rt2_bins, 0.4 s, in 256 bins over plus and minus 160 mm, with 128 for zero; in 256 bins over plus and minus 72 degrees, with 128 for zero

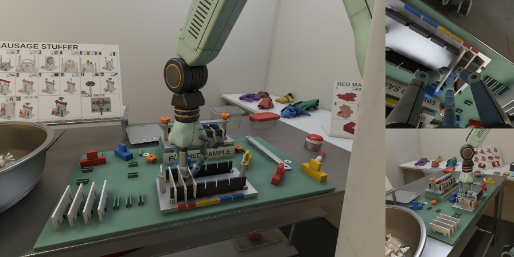R 349 104 936, -1 -3 -100, 12 99 -3, 2, tips 0 -11 147, 6 4 147, -7 4 146. Base. Camera -62 267 1225, 86 -36 -35, -38 -92 2

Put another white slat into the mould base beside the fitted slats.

0 128 128 122 128 128 128 255 128 129 127 128 128 128 127 127 128 128 128 128
